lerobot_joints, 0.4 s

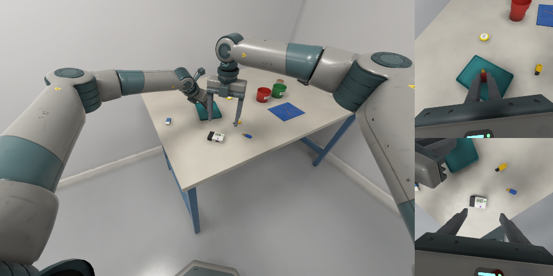R joints 99 8 -93 75 -79 91 -103, 648 35 923, -5 1 -100, -17 -99 0, 96. L joints 92 29 -103 76 -103 43 -152, 862 136 844, 55 -28 -78, -45 -89 0, 17. Torso joints 596. Camera 138 15 1324, 70 12 -70, 16 -99 0
{"right_j1.pos": 98.7, "right_j2.pos": 7.9, "right_j3.pos": -92.7, "right_j4.pos": 75.2, "right_j5.pos": -78.7, "right_j6.pos": 91.1, "right_j7.pos": -102.9, "right_grip.pos": 75, "left_j1.pos": 91.9, "left_j2.pos": 29.3, "left_j3.pos": -103.3, "left_j4.pos": 75.6, "left_j5.pos": -102.8, "left_j6.pos": 42.7, "left_j7.pos": -152.3, "left_grip.pos": 13, "t1.pos": 596.0}

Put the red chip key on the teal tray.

{"right_j1.pos": 98.7, "right_j2.pos": 7.9, "right_j3.pos": -92.6, "right_j4.pos": 75.2, "right_j5.pos": -78.7, "right_j6.pos": 91.1, "right_j7.pos": -102.9, "right_grip.pos": 75, "left_j1.pos": 90.1, "left_j2.pos": 29.1, "left_j3.pos": -103.7, "left_j4.pos": 75.0, "left_j5.pos": -104.3, "left_j6.pos": 41.2, "left_j7.pos": -151.8, "left_grip.pos": 0, "t1.pos": 596.0}
